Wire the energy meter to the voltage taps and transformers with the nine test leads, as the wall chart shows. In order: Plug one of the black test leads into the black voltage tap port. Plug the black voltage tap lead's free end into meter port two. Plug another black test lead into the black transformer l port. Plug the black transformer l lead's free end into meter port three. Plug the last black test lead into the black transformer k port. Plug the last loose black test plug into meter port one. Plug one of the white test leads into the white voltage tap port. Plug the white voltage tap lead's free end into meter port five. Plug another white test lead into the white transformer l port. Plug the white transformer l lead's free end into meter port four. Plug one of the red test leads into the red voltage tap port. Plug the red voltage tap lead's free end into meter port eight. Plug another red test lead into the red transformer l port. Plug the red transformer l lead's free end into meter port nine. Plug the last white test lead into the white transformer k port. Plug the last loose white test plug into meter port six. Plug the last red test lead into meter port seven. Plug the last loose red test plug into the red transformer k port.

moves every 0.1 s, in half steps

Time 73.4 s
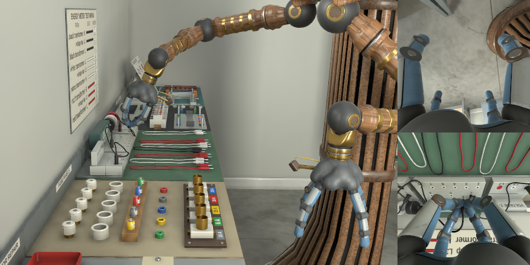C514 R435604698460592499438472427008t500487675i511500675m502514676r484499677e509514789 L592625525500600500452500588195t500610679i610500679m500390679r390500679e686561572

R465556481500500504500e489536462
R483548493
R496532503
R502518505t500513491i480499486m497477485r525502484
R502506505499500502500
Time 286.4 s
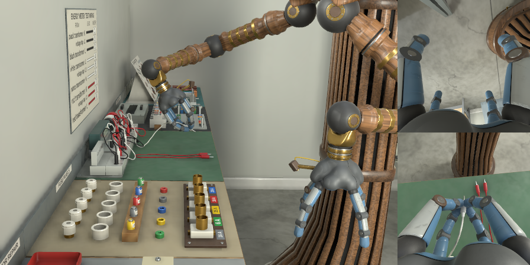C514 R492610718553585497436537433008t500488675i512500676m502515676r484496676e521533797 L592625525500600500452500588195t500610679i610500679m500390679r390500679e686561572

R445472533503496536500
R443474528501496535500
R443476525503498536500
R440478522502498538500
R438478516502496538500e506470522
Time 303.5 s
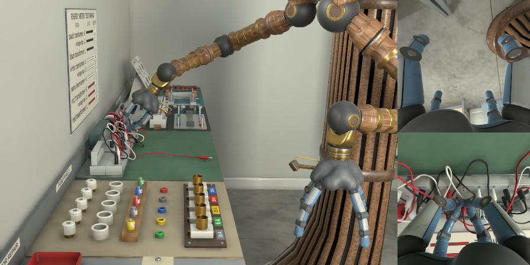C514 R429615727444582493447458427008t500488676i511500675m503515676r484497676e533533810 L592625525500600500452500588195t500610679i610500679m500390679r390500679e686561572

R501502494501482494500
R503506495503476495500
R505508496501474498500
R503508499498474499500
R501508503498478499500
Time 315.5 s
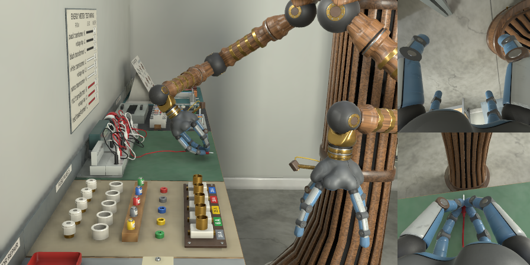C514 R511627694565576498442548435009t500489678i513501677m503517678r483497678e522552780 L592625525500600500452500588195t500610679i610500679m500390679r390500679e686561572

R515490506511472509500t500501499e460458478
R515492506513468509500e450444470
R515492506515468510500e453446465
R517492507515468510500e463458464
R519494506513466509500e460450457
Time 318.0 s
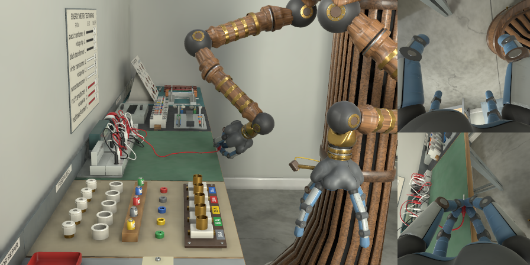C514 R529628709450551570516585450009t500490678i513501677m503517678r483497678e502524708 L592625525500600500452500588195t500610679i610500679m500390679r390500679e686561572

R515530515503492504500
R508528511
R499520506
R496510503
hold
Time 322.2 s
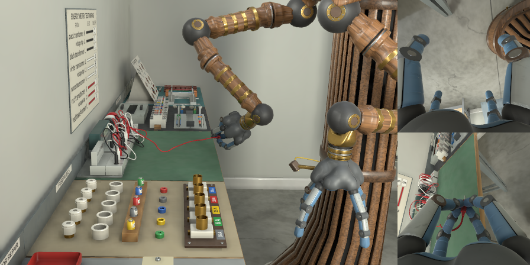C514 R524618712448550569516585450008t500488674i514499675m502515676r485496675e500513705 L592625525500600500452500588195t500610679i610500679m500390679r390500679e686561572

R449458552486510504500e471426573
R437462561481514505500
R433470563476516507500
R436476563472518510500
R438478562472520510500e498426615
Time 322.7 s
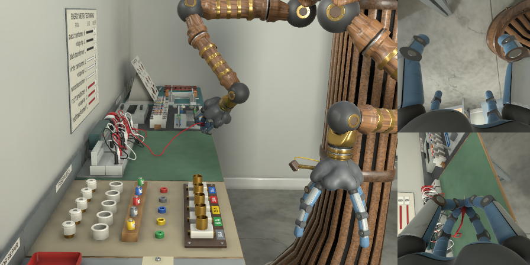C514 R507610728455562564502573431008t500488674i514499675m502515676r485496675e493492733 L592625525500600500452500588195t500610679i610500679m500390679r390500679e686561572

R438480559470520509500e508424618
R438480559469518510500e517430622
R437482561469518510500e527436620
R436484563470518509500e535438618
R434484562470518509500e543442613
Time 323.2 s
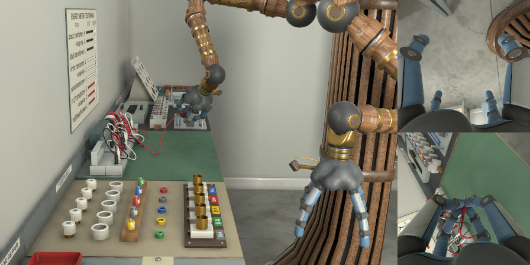C514 R491606742460574554484553417008t500488674i514499675m502515676r485496675e499473766 L592625525500600500452500588195t500610679i610500679m500390679r390500679e686561572

R435484560470520509500e548448607
R437484561470520509500e553458602
R435486560469518510500e558464598
R435486560469518510500e557472587
R437488556470518509500
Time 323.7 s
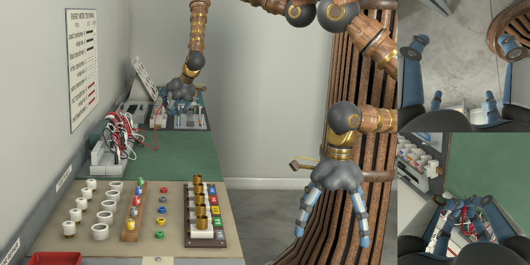C514 R470602759462584538462523410008t500488674i514499675m502515676r485496675e513462793 L592625525500600500452500588195t500610679i610500679m500390679r390500679e686561572

R435488555472518510500e561502588
R433492554471518511500e572540606
R432492554469518510500e584572617
R431494555469518510500e581578602
R429496554469518510500
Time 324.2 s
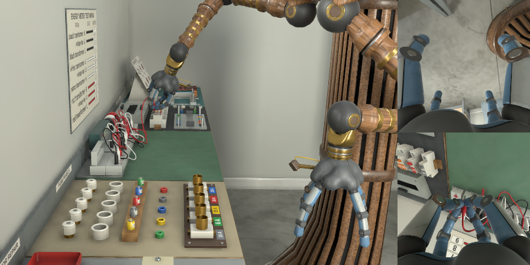C514 R451600774460589521445495416008t500488674i514499675m502515676r485496675e533472819 L592625526500600500452500588195t500610679i610500679m500390679r390500679e686561572

R425500550471518511500
R420504545474518511500
R419518542480512507500
R424532538485508506500e485548494
R445548525e475546484
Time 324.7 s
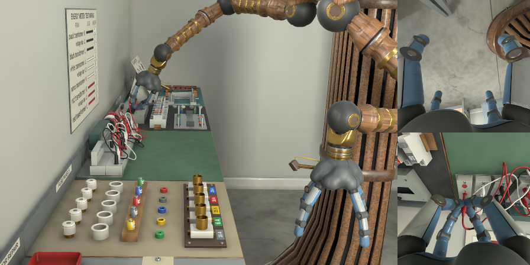C514 R429605786457590509436476427008t500488674i513499675m502515676r485496675e536483824 L592625525500600500452500588195t500610679i610500679m500390679r390500679e686560572

R468556512
R487548502
R498532499
R502518497
hold
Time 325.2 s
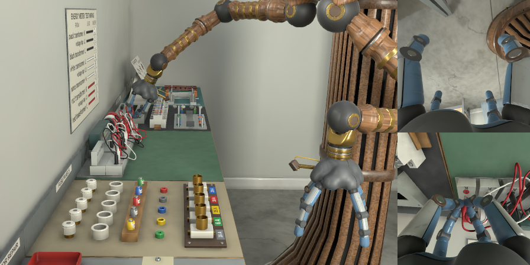C514 R426615787456590508436476427008t500488674i513499675m502515676r485496675e533492821 L592625526500600500452500588195t500610679i610500679m500390679r390500679e686561572

hold
hold
hold
hold
R502496497
hold
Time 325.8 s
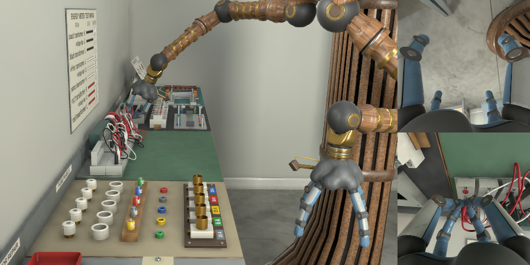C514 R426615787456589508436476427008t500488674i513499675m502515676r485496675e533493821 L592625525500600500452500588195t500610679i610500679m500390679r390500679e686561572

hold
R503498499
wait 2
R503506502498500499500
R503512502497500498500
R503514502
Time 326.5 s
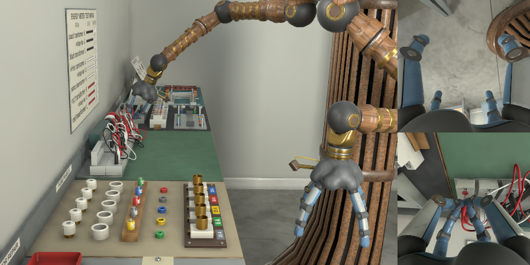C514 R426616787457590507436475427008t500488674i513499675m502515676r485496675e533494821 L592625525500600500452500588195t500610679i610500679m500390679r390500679e686561572

R504512500
R503510499
R502508501
hold
R503502499
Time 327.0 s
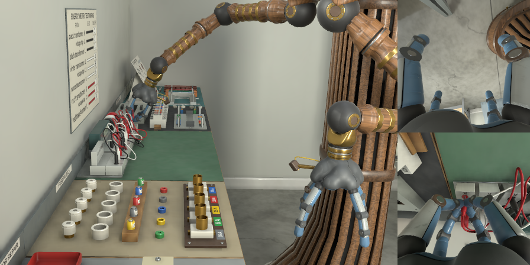C514 R426619787457590507436475427008t500488674i513499675m502515676r486496675e533496821 L592625525500600500452500588195t500610679i610500679m500390679r390500679e686561572

hold
hold
R503500499
R503506499
R503510499
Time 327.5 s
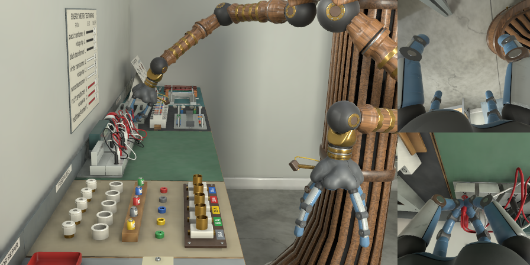C514 R426619787457590507436475427008t500488674i513499675m501515676r486496675e533496821 L592625525500600500452500588195t500610679i610500679m500390679r390500679e686561572

R503512499
R503516499
R502518501500500500500
R502516501
R503518499
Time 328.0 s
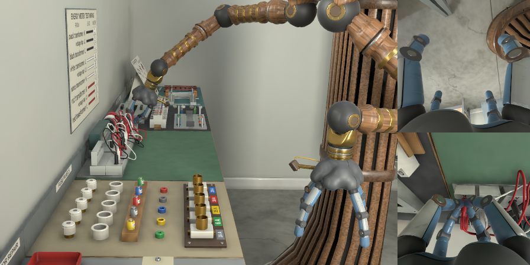C514 R426622787456590507436475427008t500488674i513500675m501516676r485496675e533499821 L592625525500600500452500588195t500610679i610500679m500390679r390500679e686561572

R502520501
R502518501
hold
hold
R502518501
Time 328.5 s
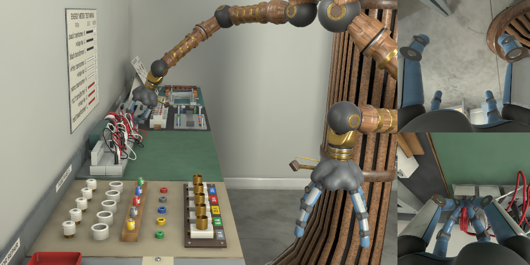C514 R426622787456590507437475427008t500489674i512500674m500516676r485496675e533499821 L592625525500600500452500588195t500610679i610500679m500390679r390500679e685561571

R502522501
R502524501
hold
R502516501
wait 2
R502512501t500508496i482499489m500479487r519504488
R502510501t500498500i495499496m500491494r508504495
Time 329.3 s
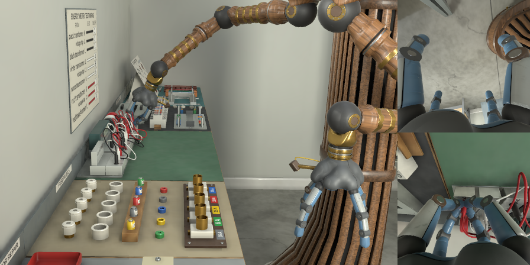C514 R426623787456590507436475427008t500489673i512501674m500516676r485496675e533500820 L592625525500600500452500588195t500610679i610500679m500390679r390500679e685561571

R502508501t500487504i510499503m500506501r492504502
R502506501t500483505i517500504m500513502r486504503
R504498500t500484505i519500505m500514503r485505504
R508492502t500483506i519500505m500513503
R506486501t500485505i516499505m501509502r497500501
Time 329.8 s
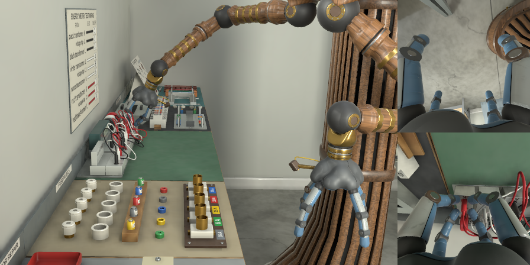C514 R427622787457590507436475427039t500472678i527501677m500530679r470501679e533499821 L592625525500600500452500588195t500610679i610500679m500390679r390500679e686561572

R504474500t500485504i516499504m501509501r498500500
R501454498t500487501i519499503m500513501r493499500e501466503
R501434498t500494499i509500500m500515500r490500500e502452505
R502416497501500503500t500500499i501500499m500512500r492500500e510438508
R506404494i496500499
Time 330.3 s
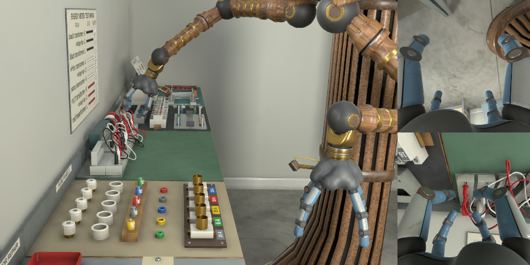C514 R427606787456589508436475427068t500459679i543500680m501546679r461500679e535488823 L592625526500600500452500588195t500610679i610500679m500390679r390500679e686561572

R504392493498500503500i496500499m499503500
R506394490497498505500m499497500e525434512
R509398484496498507500m500493500e528436511
R511400476496498507500m500493500e525436505
R517410461498498508500m500495500e521442500
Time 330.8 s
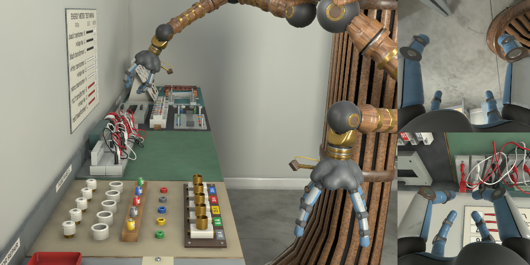C514 R429577782450587505439469427062t500460679i540500679m500542679r460500679e542470826 L592625526500600500452500588195t500610679i610500679m500390679r390500679e686561572

R523422442498498508500
R532450422496498507500
R536480410496498507500e493500496
R537502404498498508500e480516491
R536510401498498508500e474528490
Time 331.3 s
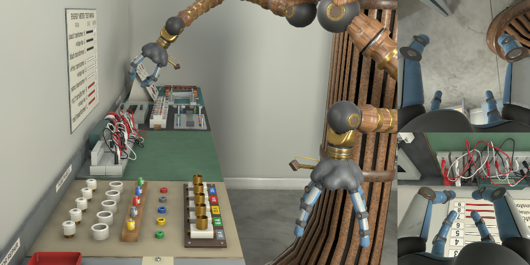C514 R437569758444583502443463427061t500460679i540500679m500540679r460500679e543465825 L592625525500600500452500588195t500610679i610500679m500390679r390500679e686561572

R538514402496498507500e470536488
R538516402496498507500e464538482
R540518403498498508500e458544477
R539520405498498508500e455548473
R536522406496498507500e454552468
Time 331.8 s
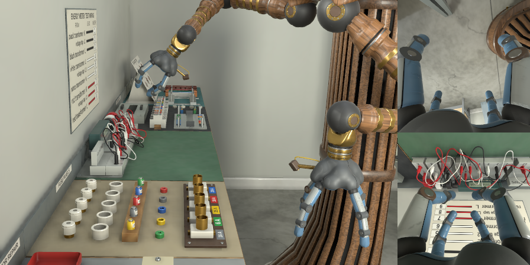C514 R447574731438579499447457427061t500460679i540500679m500540679r460500679e533476820 L592625525500600500452500588195t500610679i610500679m500390679r390500679e686561572

R536524410497498505500e452552462
R531522423498500503500e455544461
R525520438498500503500e461534463
R520516456e470526467
R514510471e480518478
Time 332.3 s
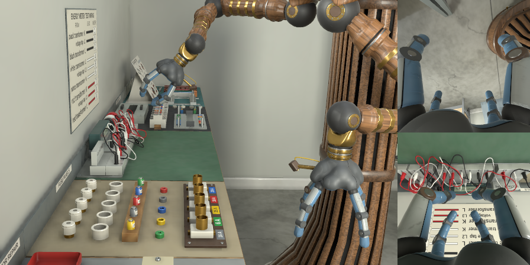C514 R453579714436577498448455427061t500460679i540500679m500540679r460500679e522487810 L592625525500600500452500588195t500610679i610500679m500390679r390500679e686561572

R508504486e491512491
hold
hold
hold
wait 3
R503500504
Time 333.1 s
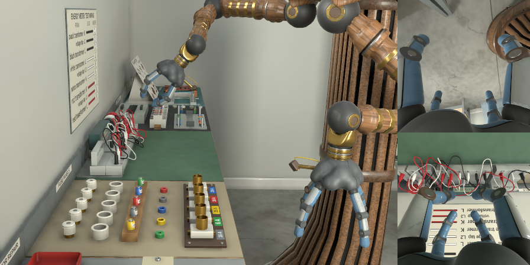C514 R454580712436577498448455427061t500460679i540500679m500540679r460500679e520488809 L592625525500600500452500588195t500610679i610500679m500390679r390500679e686561571

hold
hold
hold
hold
hold
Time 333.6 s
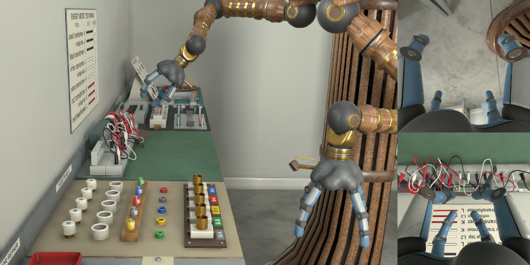C514 R454580713436577498448455427061t500460679i540500679m500540679r460500679e521488809 L592625525500600500452500588195t500610679i610500679m500390679r390500679e686561571

hold
hold
hold
hold
hold
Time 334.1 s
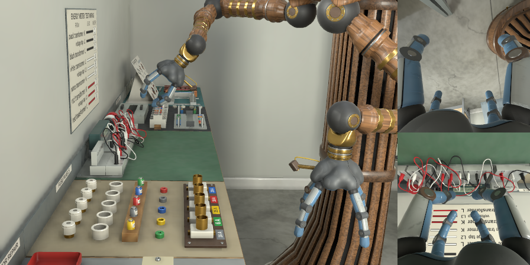C514 R454580713436577498448455427061t500460679i540500679m500540679r460500679e521488809 L592625525500600500452500588195t500610679i610500679m500390679r390500679e686561571

done
